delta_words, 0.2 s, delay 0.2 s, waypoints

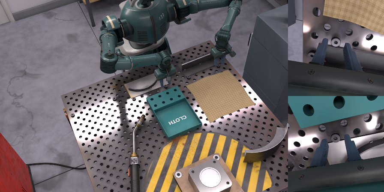R 12 1436 1206, -1 100 0, -92 -1 -40, 34. L 334 1436 1346, -1 100 0, -92 -1 -40, 34. Base. Camera 2322, -6 79 61, 100 8 0

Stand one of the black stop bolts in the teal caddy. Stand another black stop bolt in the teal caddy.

R down 23 near 1 tipaway 0 L right 1 down 23 tipright 1 B500500500
